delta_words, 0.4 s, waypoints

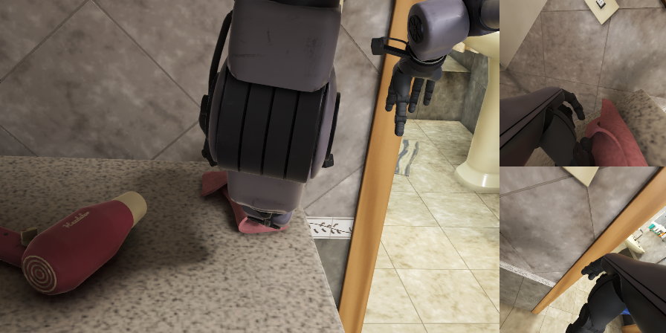R 299 400 1050, 0 100 0, 14 0 99, 96, tips 15 -12 123, 26 105 124, 5 106 125, -16 106 122, -40 102 103. L 9 458 895, -21 88 42, 38 47 -79, 17, tips 15 -24 109, 23 -68 109, 5 -43 75, -11 -40 66, -27 -37 59. Camera 506, 4 44 90, 100 -8 0

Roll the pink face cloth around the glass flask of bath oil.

R right 0 L right 5 down 11 away 9 cw 2 open 1t500500500i500500500m500500500r500500500l500500500
